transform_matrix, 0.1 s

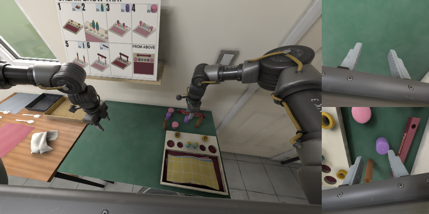R 560 -157 897, 0 0 -100, 99 14 0, 51. L 425 322 952, 0 0 -100, 99 -10 0, 55. Base. Head 3 49. Camera 128 4 1443, 66 3 -75, 5 -100 0
right matrix: -0.144 0.990 -0.004 0.560 0.990 0.144 0.002 -0.157 0.002 -0.004 -1.000 0.897; gripper: 0.051
left matrix: 0.102 0.995 -0.001 0.425 0.995 -0.102 0.002 0.322 0.002 -0.001 -1.000 0.952; gripper: 0.055
base: 0.000 0.000 0.000
head: 0.050 0.849

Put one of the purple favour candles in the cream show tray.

right matrix: -0.142 0.990 -0.001 0.576 0.990 0.142 0.002 -0.160 0.002 0.000 -1.000 0.885
left matrix: 0.102 0.995 -0.001 0.425 0.995 -0.102 0.002 0.322 0.002 -0.002 -1.000 0.952
